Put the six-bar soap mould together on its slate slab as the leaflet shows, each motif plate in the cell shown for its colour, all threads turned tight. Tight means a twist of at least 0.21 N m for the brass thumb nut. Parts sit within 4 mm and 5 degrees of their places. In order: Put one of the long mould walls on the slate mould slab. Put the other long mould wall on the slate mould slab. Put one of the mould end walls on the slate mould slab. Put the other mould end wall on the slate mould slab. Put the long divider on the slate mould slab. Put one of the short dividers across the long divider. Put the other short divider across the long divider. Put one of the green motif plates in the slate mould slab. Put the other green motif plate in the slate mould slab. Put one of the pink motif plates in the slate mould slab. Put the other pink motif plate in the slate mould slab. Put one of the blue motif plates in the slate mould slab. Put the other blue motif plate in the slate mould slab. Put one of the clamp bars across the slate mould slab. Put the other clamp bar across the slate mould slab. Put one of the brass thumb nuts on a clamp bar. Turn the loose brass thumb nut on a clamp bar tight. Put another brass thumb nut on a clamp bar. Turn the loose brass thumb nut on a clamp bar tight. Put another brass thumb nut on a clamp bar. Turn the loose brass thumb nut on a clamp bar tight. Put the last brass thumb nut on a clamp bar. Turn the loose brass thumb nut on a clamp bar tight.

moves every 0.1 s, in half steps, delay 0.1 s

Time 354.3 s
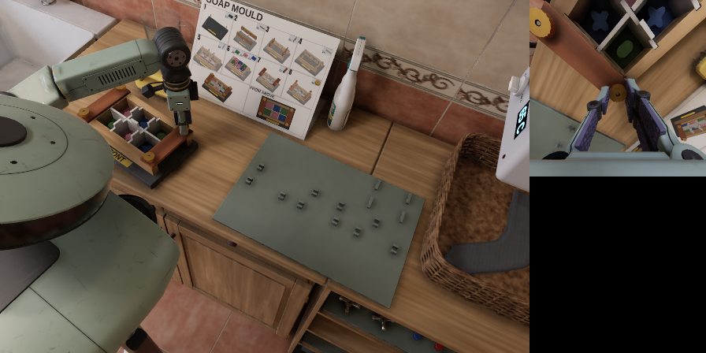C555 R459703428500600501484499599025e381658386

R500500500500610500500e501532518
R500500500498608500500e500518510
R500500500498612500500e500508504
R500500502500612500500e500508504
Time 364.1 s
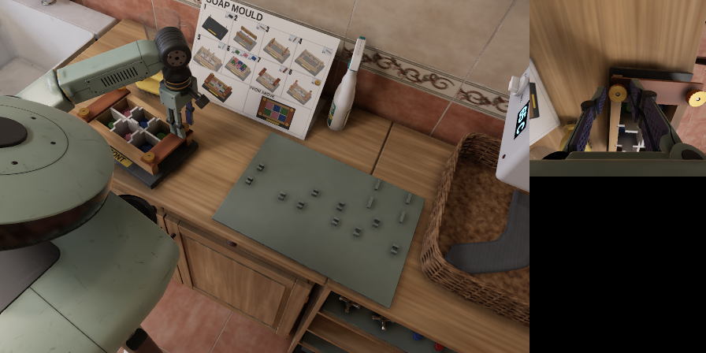C555 R459704428500600499447499415039e381665390

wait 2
R500480500
R500458500
R502440500
R502432500
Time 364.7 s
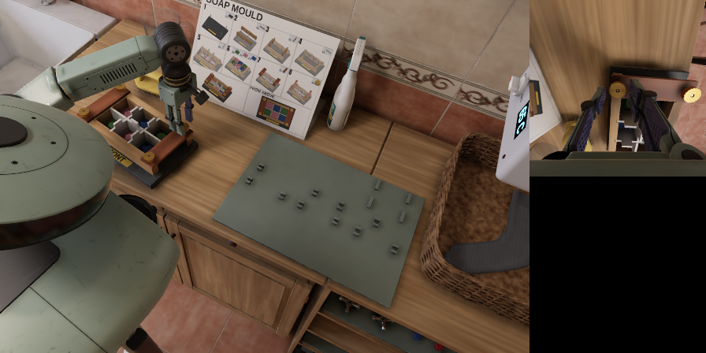C555 R459701429500600499448499415039e382663390

R500432500
R500442500
R500460500
R500474500
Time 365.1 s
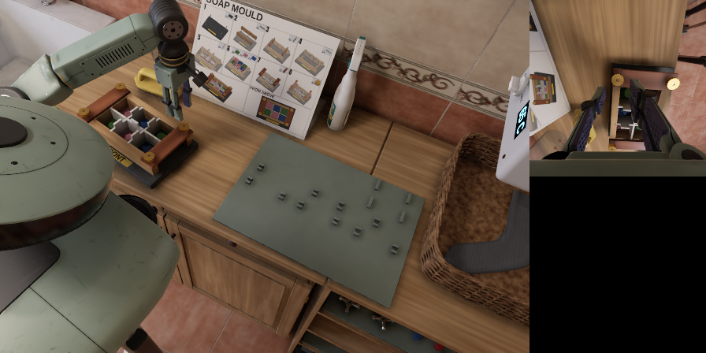C555 R459685428500600500448499415039e385656389

R500486500
R500494500
R500498500
hold
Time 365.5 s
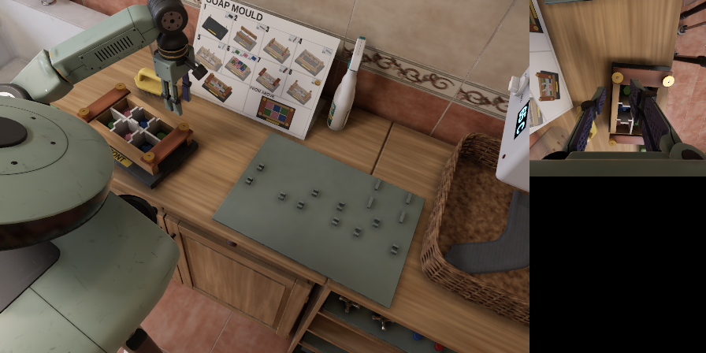C555 R459681428500600499448499415039e386654389

hold
hold
hold
hold
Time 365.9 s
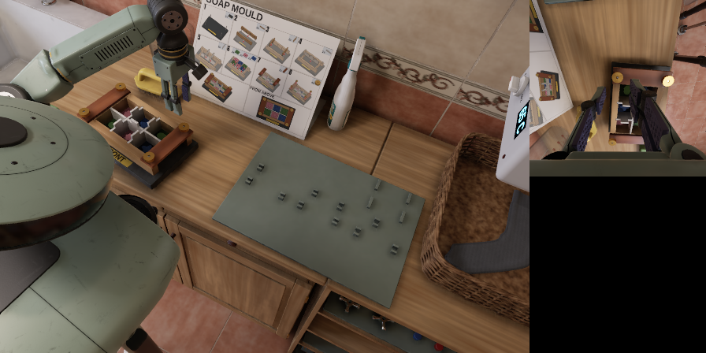C555 R459681428500600499448499415039e386654389

hold
hold
hold
hold
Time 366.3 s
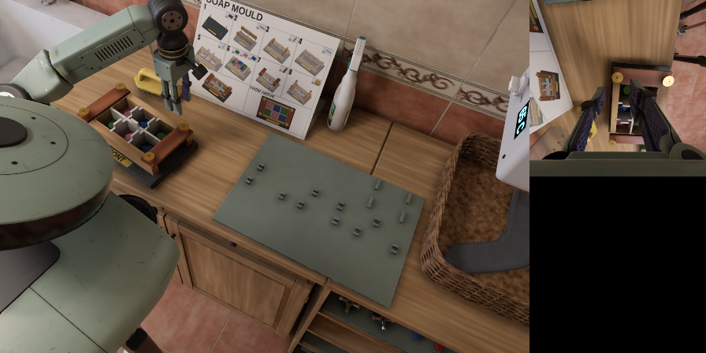C555 R459681428500600499448499415039e386654389

done
